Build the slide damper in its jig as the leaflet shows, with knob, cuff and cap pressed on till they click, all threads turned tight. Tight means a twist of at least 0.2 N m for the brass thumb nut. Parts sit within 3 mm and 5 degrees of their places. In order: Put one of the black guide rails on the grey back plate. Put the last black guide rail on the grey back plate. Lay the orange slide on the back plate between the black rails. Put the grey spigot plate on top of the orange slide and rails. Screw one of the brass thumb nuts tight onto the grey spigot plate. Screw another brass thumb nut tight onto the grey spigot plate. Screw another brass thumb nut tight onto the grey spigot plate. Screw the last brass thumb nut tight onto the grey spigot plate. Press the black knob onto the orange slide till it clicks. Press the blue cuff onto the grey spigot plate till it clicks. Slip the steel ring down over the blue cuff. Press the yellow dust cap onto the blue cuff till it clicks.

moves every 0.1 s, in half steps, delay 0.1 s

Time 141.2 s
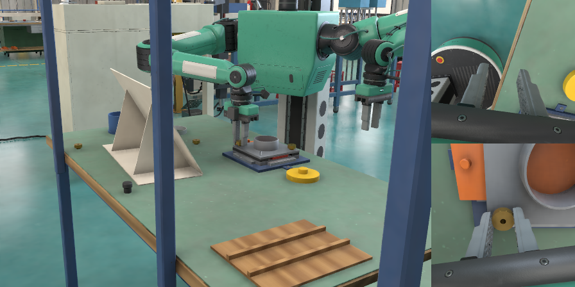C516 R521612626500600500559500419025e445548680 L614590595500600501421500439035e694502628

R500500503500620500500
R500500503500618500500
R500500503500618500500
R500500503500620500500
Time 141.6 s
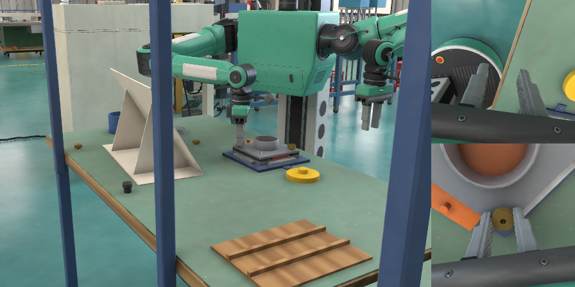C516 R521612626500600501475500403025e445552680 L614590595500600501421500439035e694502628

R500500503500620500500
R500500503500618500500
R500500503498618499500
R500500503498620499500
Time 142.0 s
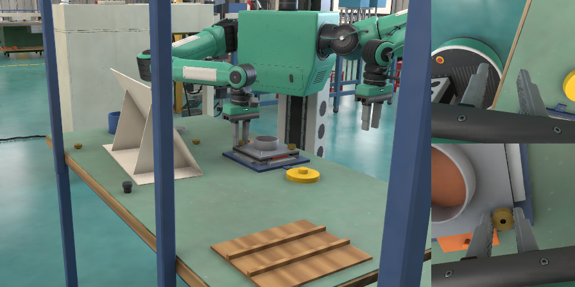C516 R521612626500600501409500458025e446556681 L614590595500600501421500439035e694502628

R500500503500618500500
R500500503500618500500
R500500503500620500500
R500500503500620500500
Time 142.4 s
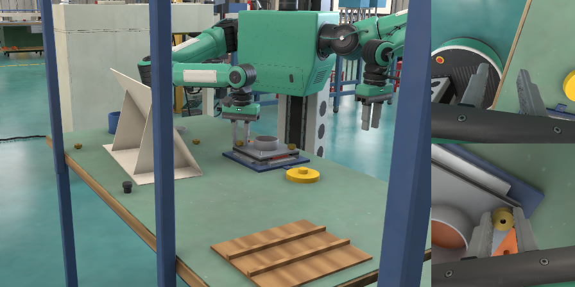C516 R521612626500600501410500543025e446562682 L614590595500600501421500439035e694502628

R500500503500618500500
R500500503500620500500
R500500503500618500500
R500500503500618500500
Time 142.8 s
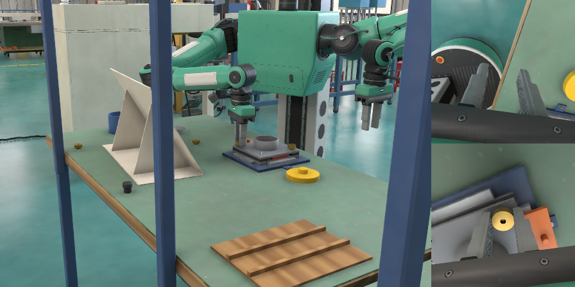C516 R521612626500600501476499597025e448568683 L614591595500600501421500439035e694502628

R500500503500610500500
R500500503500572500500
hold
hold
